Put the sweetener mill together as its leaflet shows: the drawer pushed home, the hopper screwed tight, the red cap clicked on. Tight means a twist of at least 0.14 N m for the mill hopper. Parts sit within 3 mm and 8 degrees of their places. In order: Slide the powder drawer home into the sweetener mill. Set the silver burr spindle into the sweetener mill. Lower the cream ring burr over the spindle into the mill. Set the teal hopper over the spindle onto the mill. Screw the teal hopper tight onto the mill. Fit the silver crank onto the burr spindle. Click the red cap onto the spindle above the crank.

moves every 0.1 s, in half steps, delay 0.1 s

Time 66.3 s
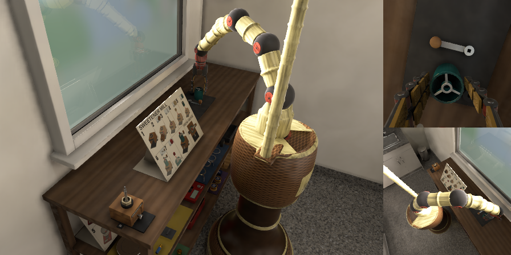C535 R519733685500600500401500513062e561597613

hold
hold
hold
hold
hold
R501484497
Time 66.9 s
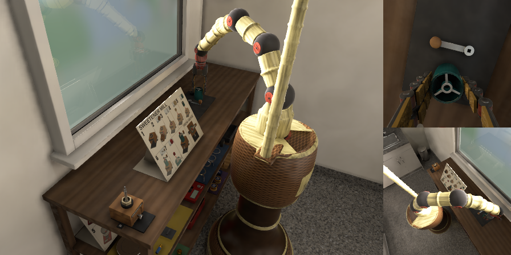C535 R519733685500600500401500513056e561597613

R501472497
R499456498
R501452497
R501456497
R501466497
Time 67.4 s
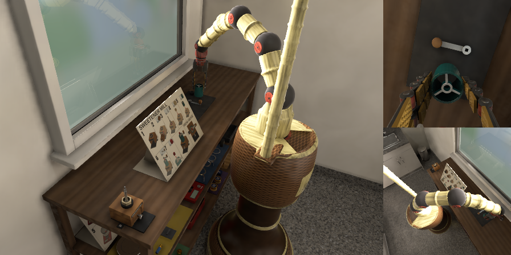C535 R520724685500600500401500513056e562593610

R501482497
R499490498
hold
hold
hold
R508488480502496499500
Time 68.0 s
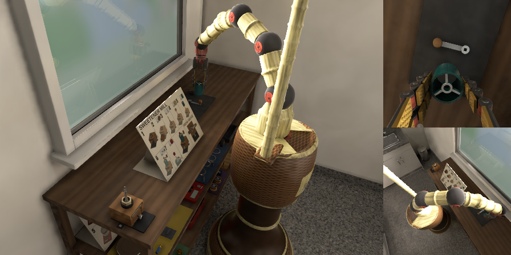C535 R519722685500600500401500513056e562592610

R517480458502492499500
R526468431500486500500
R531460410500482500500
R533456398500480500500
R531456393497478499500
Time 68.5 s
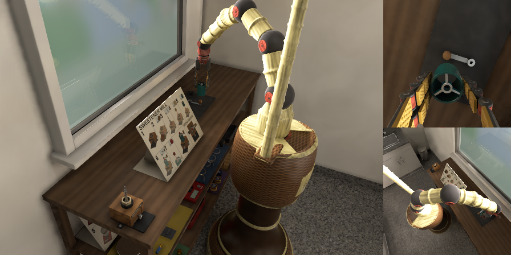C535 R524716671500600502400500502056e568578597

R525458391497476499500
R520460389497476499500
R516462386497476499500
R511462385497476499500
R505464385497476499500
